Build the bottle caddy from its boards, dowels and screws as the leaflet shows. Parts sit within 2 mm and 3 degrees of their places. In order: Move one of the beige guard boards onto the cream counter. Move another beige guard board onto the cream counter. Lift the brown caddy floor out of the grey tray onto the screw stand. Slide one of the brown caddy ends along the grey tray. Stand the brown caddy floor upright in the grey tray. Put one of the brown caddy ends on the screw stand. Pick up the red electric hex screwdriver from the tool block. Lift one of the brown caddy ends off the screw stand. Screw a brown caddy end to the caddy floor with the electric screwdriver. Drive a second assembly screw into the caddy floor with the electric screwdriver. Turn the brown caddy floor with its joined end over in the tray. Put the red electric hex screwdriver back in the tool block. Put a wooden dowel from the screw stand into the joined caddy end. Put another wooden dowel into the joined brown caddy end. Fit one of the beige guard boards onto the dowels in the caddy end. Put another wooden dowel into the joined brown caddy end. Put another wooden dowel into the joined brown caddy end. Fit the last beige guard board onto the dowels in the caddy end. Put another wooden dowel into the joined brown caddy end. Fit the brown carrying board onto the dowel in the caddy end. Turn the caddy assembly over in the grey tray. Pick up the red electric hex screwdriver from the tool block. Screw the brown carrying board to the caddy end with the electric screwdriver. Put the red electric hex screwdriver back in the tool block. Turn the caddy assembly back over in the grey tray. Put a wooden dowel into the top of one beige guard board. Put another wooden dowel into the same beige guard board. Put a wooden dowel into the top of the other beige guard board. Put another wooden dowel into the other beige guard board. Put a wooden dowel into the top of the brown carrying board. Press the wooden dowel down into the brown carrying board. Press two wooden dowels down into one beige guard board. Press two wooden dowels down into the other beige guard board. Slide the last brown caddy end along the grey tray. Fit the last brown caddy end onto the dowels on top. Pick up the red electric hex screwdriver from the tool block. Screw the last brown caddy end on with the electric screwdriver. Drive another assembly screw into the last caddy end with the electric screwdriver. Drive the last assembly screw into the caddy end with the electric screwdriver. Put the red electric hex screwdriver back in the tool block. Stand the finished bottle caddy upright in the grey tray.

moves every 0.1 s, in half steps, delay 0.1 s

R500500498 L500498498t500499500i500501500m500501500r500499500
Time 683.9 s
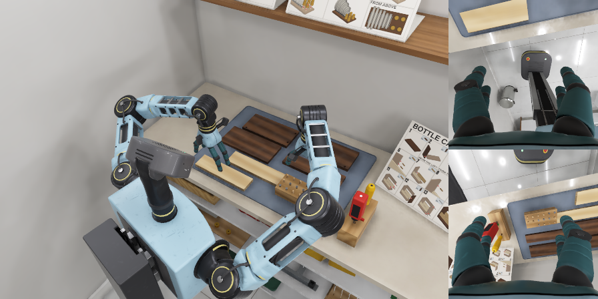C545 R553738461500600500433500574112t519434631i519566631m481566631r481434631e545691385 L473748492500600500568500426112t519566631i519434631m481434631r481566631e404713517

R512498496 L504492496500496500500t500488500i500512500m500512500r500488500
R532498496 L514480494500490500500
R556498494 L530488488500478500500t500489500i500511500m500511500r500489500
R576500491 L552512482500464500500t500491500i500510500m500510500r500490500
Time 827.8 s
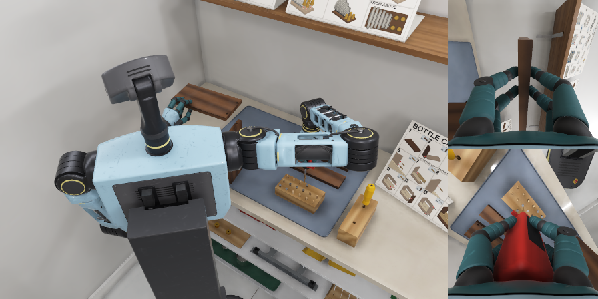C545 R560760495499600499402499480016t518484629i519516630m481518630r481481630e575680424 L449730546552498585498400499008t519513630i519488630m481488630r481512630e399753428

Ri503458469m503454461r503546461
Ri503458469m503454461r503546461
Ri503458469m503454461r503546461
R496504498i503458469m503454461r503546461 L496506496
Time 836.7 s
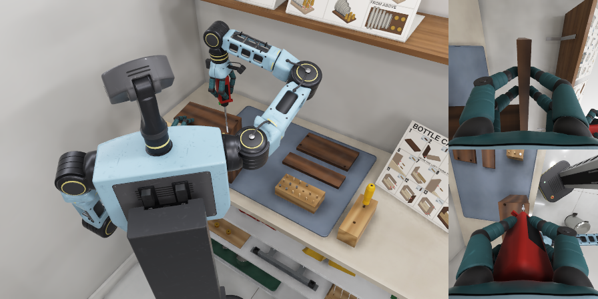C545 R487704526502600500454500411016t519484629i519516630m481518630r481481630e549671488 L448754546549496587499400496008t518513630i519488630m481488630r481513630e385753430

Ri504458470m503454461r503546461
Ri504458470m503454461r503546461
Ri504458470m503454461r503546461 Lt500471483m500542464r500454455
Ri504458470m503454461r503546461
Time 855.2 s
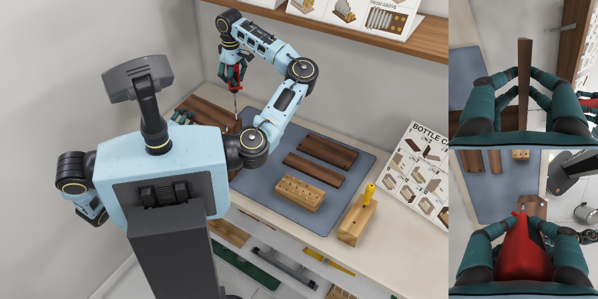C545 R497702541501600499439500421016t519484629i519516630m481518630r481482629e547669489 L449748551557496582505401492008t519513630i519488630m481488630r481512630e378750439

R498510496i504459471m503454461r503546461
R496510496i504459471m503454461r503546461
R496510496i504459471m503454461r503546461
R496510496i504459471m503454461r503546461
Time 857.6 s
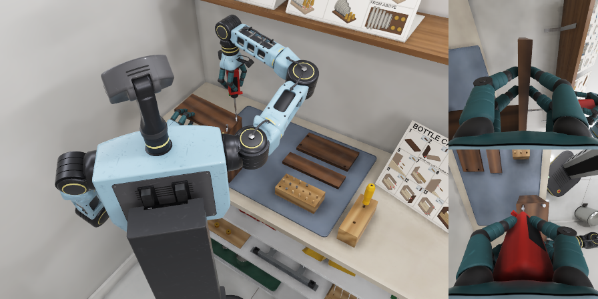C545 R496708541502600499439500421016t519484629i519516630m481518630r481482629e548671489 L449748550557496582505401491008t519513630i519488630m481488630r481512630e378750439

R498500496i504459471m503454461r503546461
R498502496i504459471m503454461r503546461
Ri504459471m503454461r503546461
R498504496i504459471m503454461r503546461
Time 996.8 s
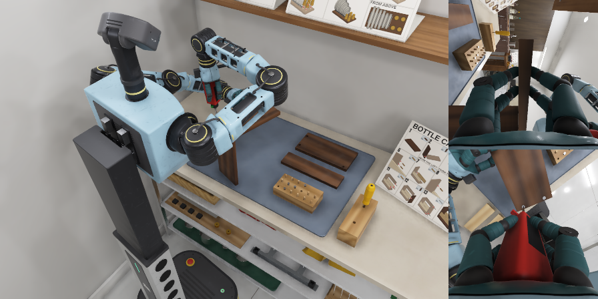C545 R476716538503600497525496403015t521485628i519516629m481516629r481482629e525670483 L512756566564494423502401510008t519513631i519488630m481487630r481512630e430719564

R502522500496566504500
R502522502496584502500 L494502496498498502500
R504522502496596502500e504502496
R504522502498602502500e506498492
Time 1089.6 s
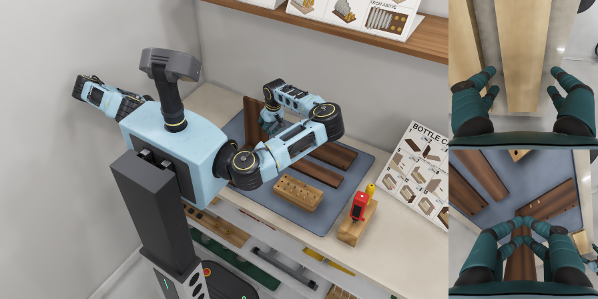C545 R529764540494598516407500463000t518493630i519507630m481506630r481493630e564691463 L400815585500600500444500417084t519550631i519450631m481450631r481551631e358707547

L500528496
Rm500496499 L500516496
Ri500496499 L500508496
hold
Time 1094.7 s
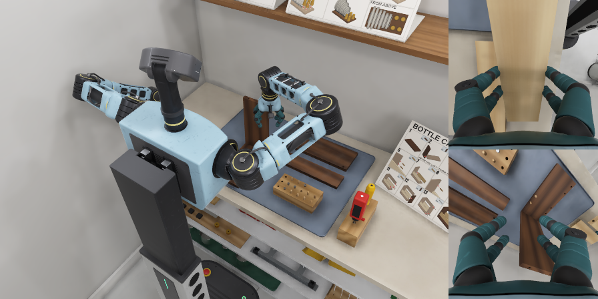C545 R527751539498599511400498505051t518466631i519534631m481533631r481467631e562685465 L424800577526595482444499417062t519538630i519459631m481460631r481539631e358706548

R488434492488564502500t500501500 L638474451466500452500
R490440494490558502500i500499500 L640472451468502452500
R492450494490548502500 L638472451468502452500e548548532
R494458494492540500500 L638472449468500452500e554550532
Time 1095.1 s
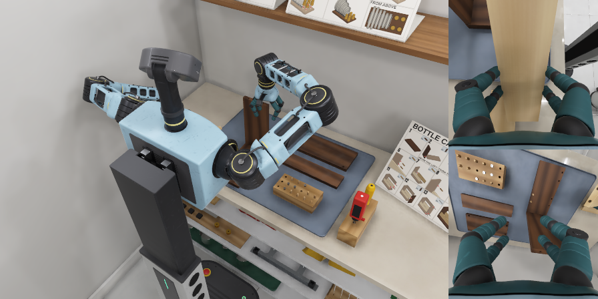C545 R526740539500600504409498542051t518466631i519534631m481534631r481467631e558678466 L448796569549579464443499418062t519538630i519459631m481460631r481539631e364713552

R496466494494530500500 L640474449468500452500
R496476494496522500500 L640474449468500452500
L640476449468500450500
R500494496500506500500 L638476449470500450500
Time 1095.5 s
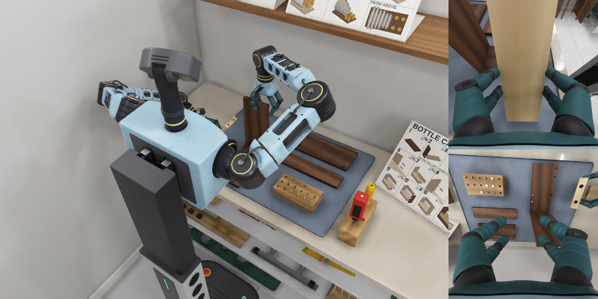C545 R525734538500600500418500557051t518467631i519533631m481534631r481467631e556675467 L472791561568555451442498419062t519538630i519459631m481460631r481539631e373722558

L636476449470498452500e582602487
L632476451470498454500e586612469
L622478453472498458500e588610457
R500498496 L608482457476498462500e588598449
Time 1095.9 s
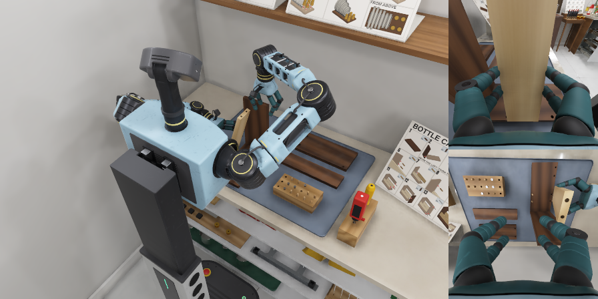C545 R525734538500600500419500559051t518467631i519533631m481534631r481467631e555675467 L496787553578525443441500419062t519538630i519459631m481460631r481539631e387738557

L590486463480498470500e584580449
L574492469482498476500e576564453
L550504480488498484500e558546462
L528514486494498490500e542530472
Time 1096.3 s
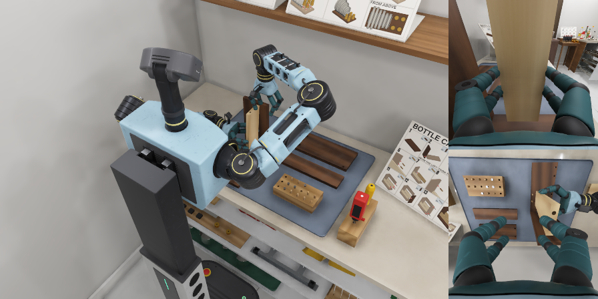C545 R525734538500600500419500558051t518467631i519533631m481534631r481467631e555675467 L511784548581503441441500419062t519538630i519459631m481460631r481539631e401753549

L510514492
hold
hold
hold
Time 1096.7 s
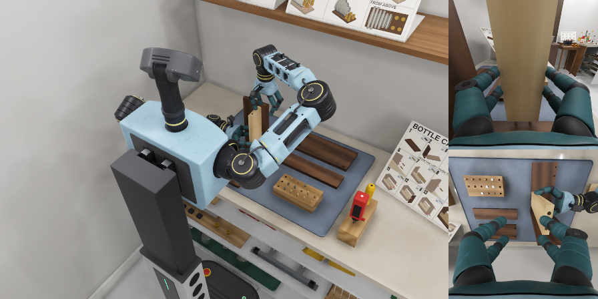C545 R525734538500600500419500558051t518467631i519533631m481534631r481467631e555675467 L513786547581500442442501419062t519538630i519459631m481460631r481539631e406756545

hold
hold
hold
L498500500
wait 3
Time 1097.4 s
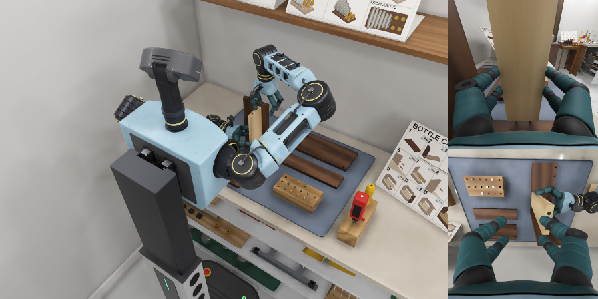C545 R525734538500600500419500558051t518467631i519533631m481534631r481467631e555675467 L513786547581500442442501419062t519538630i519459631m481460631r481539631e406756545

R482510510 L500500496
R466520522 L500502494
R450534532 L498504494
R448542534 L498506498
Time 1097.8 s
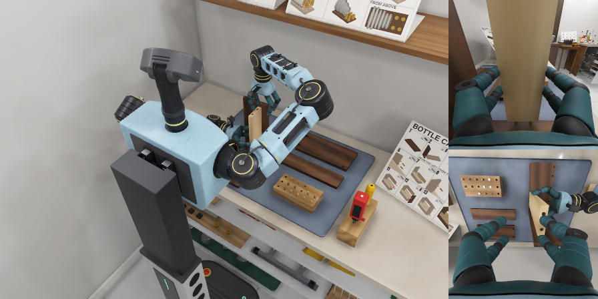C545 R522736540500600500419500558051t518467631i519533631m481534631r481467631e554675470 L513787546581500442442501419062t519538630i519459631m481460631r481539631e406757545

R458556526500500500500e472520542 L498508498
R472566516 L500508498
R486576504 L500506496
R494578498 L500506496
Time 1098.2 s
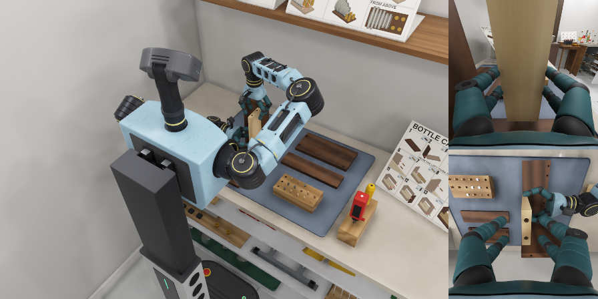C545 R515746545500600499419501558050t518467631i519533631m481534631r481467631e549679477 L513788547581500442442501419062t519538630i519459631m481460631r481539631e407757545

R498578496
R500574498
R500562498e500526510
R500548498e498518508
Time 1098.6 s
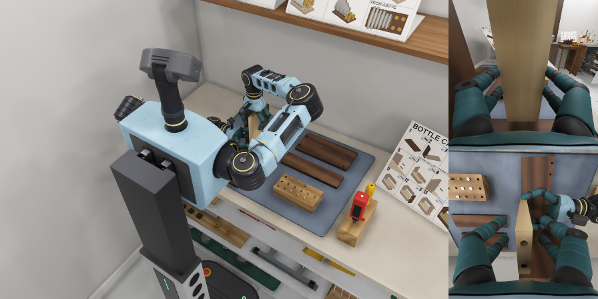C545 R515759545500600500419500558050t518467631i519533631m481534631r481467631e550685480 L513789546581500442442501419062t519538630i519459631m481460631r481539631e407757544

R500528498
hold
hold
R500500498
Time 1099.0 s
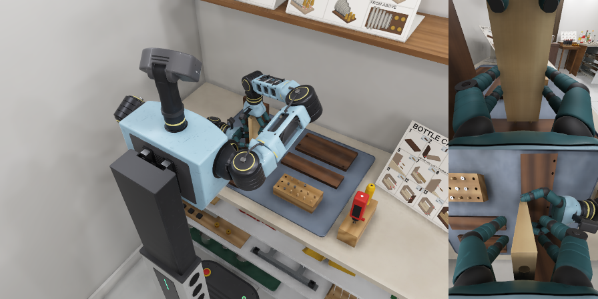C545 R515764545500600500419500558050t518467631i519533631m481534631r481467631e549687481 L513789546581500442442501419062t519538630i519459631m481460631r481539631e407757544

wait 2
R500504498
R500510498
R500514498
R500514498
R500514498 L498508498
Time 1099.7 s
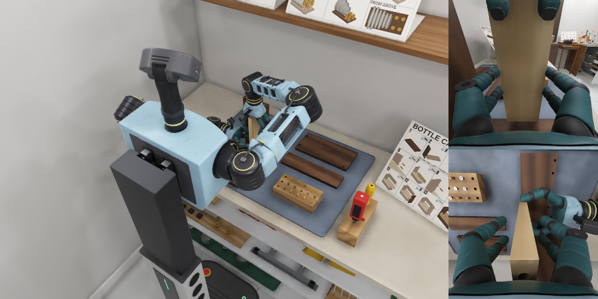C545 R515766545500600500419500558050t518467631i519533631m481534631r481467631e549688481 L513789546581500442442501419062t519538630i519459631m481460631r481539631e407757544

R500514498 L498512498
R500516498 L498514498
R500516498 L500516500
R502518498 L500518500
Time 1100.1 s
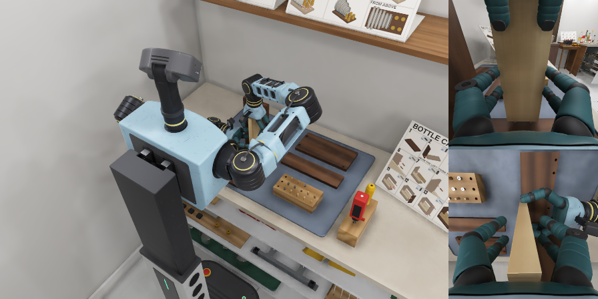C545 R514768545500600500419500558050t518467631i519533631m481534631r481467631e549689481 L513789546581500442442501419062t519538630i519459631m481460631r481538631e408757544

R502522500 L500520500
R502524500 L500522500
R500528500 L500524500t499461487i501558472m501558471r501445474
R502530500 L500524500
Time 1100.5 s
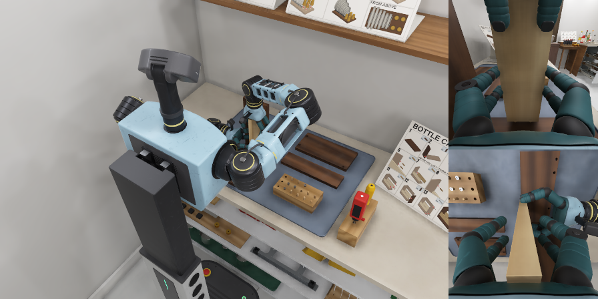C545 R514769545500600500419500558050t518467631i519533631m481534631r481467631e549690482 L513791546581499442442501419062t520538630i519459631m481460631r481539631e409758544

R502532500498500500500 L500526500
R502536500 L500528500
R502538500 L500530500
R502542500 L500530500
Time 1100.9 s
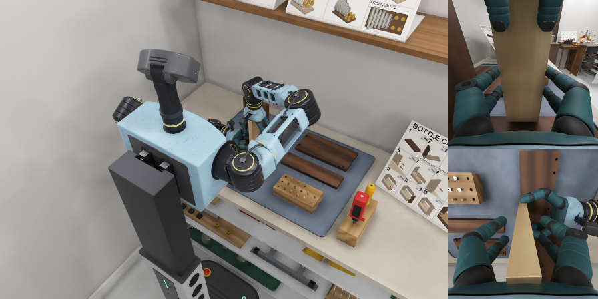C545 R514771545500600501419499558050t518467631i519533631m481534631r481467631e549691482 L513792546581499442442501419062t519538630i519459631m481460631r481538631e411758543

R504544500 L500532502
L500534502
R504540500 L500536502
hold
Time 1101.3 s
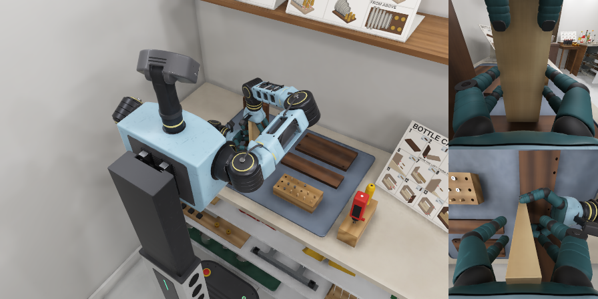C545 R514772545499600501419499558050t518467631i519533631m481534631r481467631e549692482 L513793546581499442442501419062t519538630i519459631m481460631r481538631e412758543

hold
hold
hold
R504518502e496496502 L500522500
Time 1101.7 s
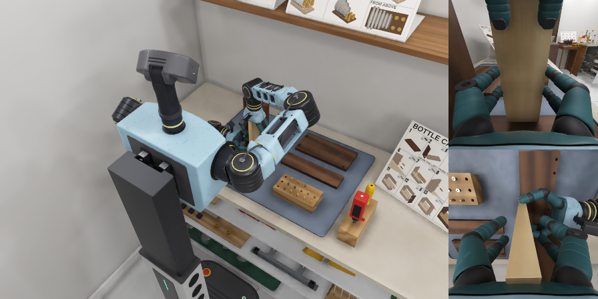C545 R514772545499600501419499558050t518467631i519533631m481534631r481467631e549693482 L513793546581498442442502419062t520538630i519459631m481460631r481539631e413758543

R504496502e496486500 L500514500500500502500
R504468502e500476494 L500504500
R502438502e500464490 L498500498500500500500t499469492i500547484m500547484r500455484
R502410498e500454488 L498498498t500489499i500517498m500517498r500483498
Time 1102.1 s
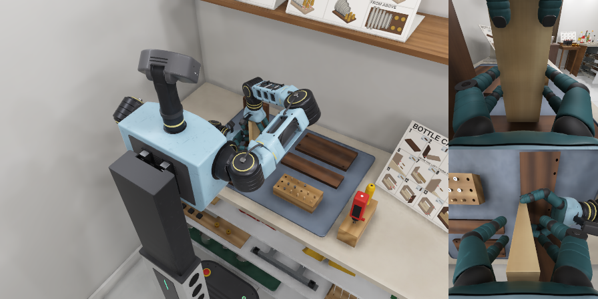C545 R514771545499600500419500558050t518467631i519533631m481534631r481467631e549691482 L513793546581498442442501419062t520538630i519459631m481460631r481539631e411759543

R500398496e500454486 Lt500501500i500499500m500499500r500501500
R500396496e498454486 Lt500503500i500497500m500497500r500503500
R498400496e496460488 Lt500504500i500495500m500495500r500504500
R498410498e494464490 Lt500512500i500488500m500488500r500511500
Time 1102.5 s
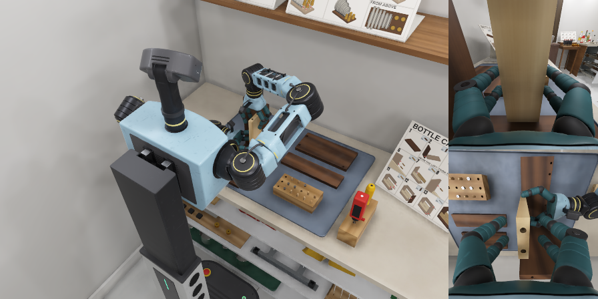C545 R515754545500600500419500558050t518467631i519533631m481534631r481467631e550683479 L513793546581499442442501419067t519541630i519457631m481458631r481541631e410759543

R498426496e492472494 Lt500512500i500490500m500490500r500511500
R500450498 Lt499507500i500495500m500495500r500507500
R500476496 L498500498
L490500502i500501500
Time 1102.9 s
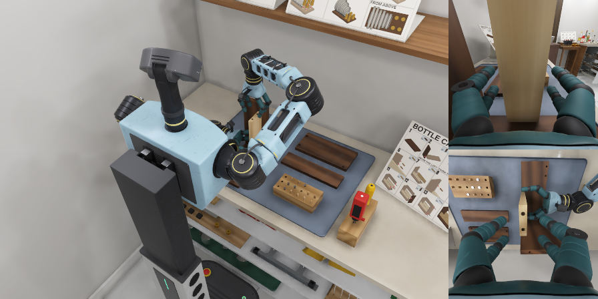C545 R515742545500600500419500558050t518467631i519533631m481534631r481467631e549677477 L513793546581498442442501419087t519552631i519448631m481449631r481550631e410759543

L482500510
L468500518
L458500526e486500500
L454502530
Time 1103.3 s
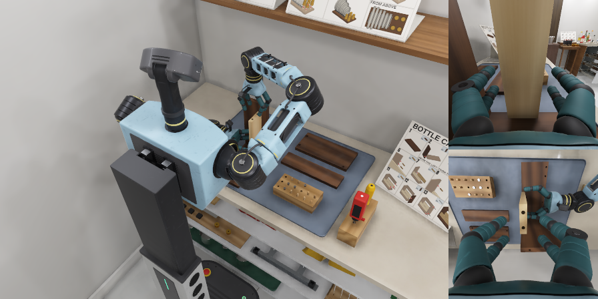C545 R515740545500600500419500558050t518467631i519533631m481534631r481467631e549677477 L511793548581498442442501419087t518552631i519448631m481449631r481551631e408758543

L456500528
L470500518
hold
L496500500
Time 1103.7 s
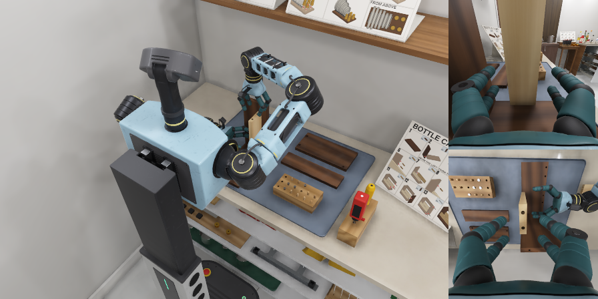C545 R515740545500600500419500558050t518467631i519533631m481534631r481467631e549677477 L504793553581499442442501419087t518552631i519448631m481449631r481551631e405758543

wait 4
L500500496
hold
hold
R500476498 L486492488502502506500t500487501i500511500m500511500r500489500
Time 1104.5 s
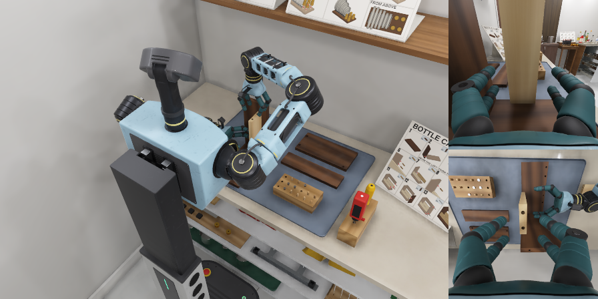C545 R515740545500600500419500558050t518467631i519533631m481534631r481467631e549677477 L503793553581498442442501419087t518552631i519448631m481449631r481551631e405758543

R500452498 L472484476502508516500
R500434496 L448490456506514528500t500488500i500511500m500511500r500489500
R498432496 L432502439510520536500t500489500i500511500m500511500r500489500
R498442496 L423510419520528540500t500489500i500511500m500511500r500489500
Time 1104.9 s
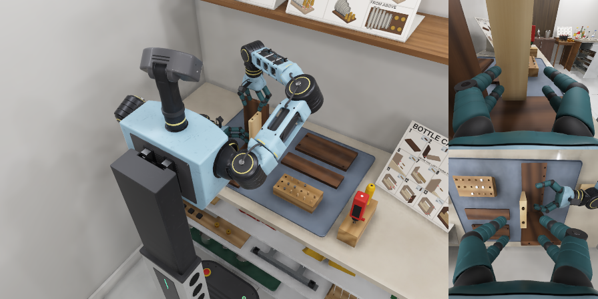C545 R515732545500600500419500558050t518467631i519533631m481534631r481467631e548675476 L497792549578508438438497421063t518539631i519459631m481459631r481541631e398756544

R500456498e488482498 L427510405528534538500t500488500i500512500m500512500r500488500e436448528
R500474496 L449506400538540526500t500488500i500512500m500512500r500488500
R502488496 L475500402544546510500t500487500i500512500m500512500r500488500
L499494410546550496500t500494500i500512500m500512500r500488500
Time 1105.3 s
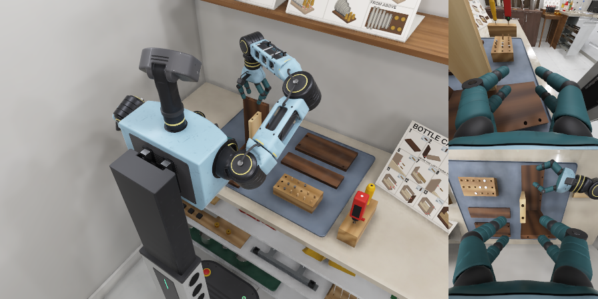C545 R514725545500600500419500558050t518467631i519533631m481534631r481467631e546672476 L486794533561534429425496434035t518524631i519472632m481473631r481528632e386748548

L515490418548550486500t500495500i500506500m500506500r500494500
L525488428546550478500i500506500m500505500r500495500
L532486438546548474500t500494498i500507498m500506498r500493498
L536484444544548472500t500499500i500502500m500502500r500498500
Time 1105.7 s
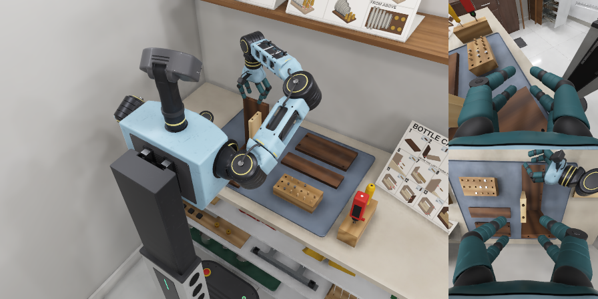C545 R515725545500600500419500558050t518467631i519533631m481534631r481467631e546671476 L488793520544550425410518460020t518517631i519481631m481481631r481519632e390747551

L538480450546546472500r500499500
L540478454546546472500
L540476458546544472500t500501500
L540472462546542470500
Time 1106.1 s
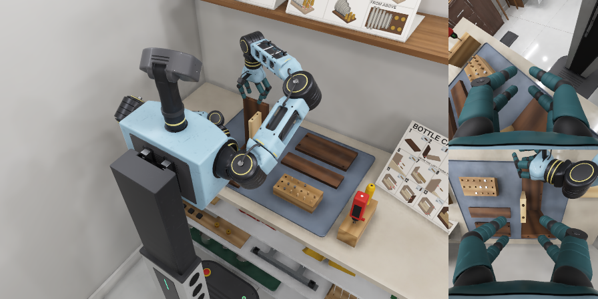C545 R515725545500600500419500558050t518467631i519533631m481534631r481467631e546671476 L495790512533563430409540494017t518517631i519483631m481483631r481517631e399748553

L542470466548540470500
L542466470548540470500
L544460472550540470500
L546456476550538468500e568474516
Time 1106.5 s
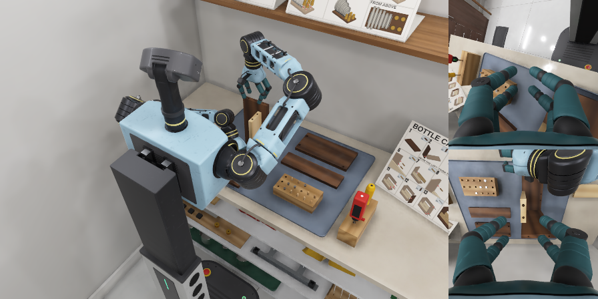C545 R515725545500600500419500558050t518467631i519533631m481534631r481467631e546671476 L502786506529576442420553528018t518517631i519483631m481483631r481517631e410747555

L548454476550536468500
L552454478552534468500
L558456478552534468500
L570462479552534468500
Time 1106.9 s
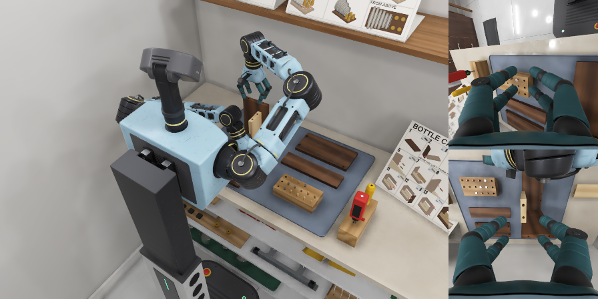C545 R515725545500600500419500558050t518467631i519533631m481534631r481467631e546671476 L511778503534585460440552560018t518517631i519483631m481483631r481517631e422743557

L584476479552534470500
L602506483552534474500
L618538491552532478500
L620568505548530482500
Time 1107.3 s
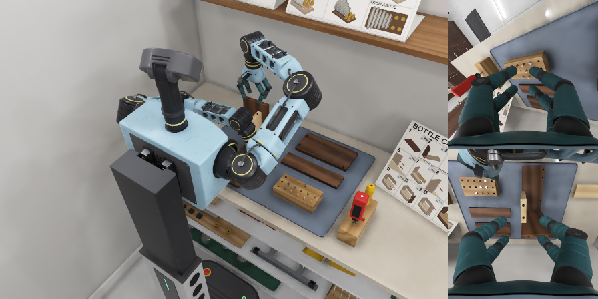C545 R515725545500600500419500558050t518467631i519533631m481534631r481467631e546671476 L526776501542588479463538585018t518517631i519483631m481483631r481517631e438737555

L612584519546526486500
L594586535544522488500
L578578545542518490500
L560566546536516492500
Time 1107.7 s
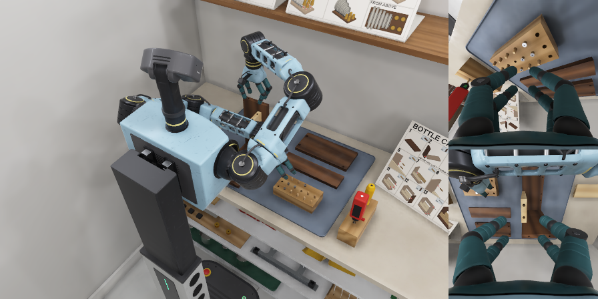C545 R515725545500600500419500558050t518467631i519533631m481534631r481467631e546671476 L546790505546588496479516597018t518517631i519483631m481483631r481517631e452736546

L546556540528512494500
L528548526518506496500
L512540514510502496500
L500526506504500498500
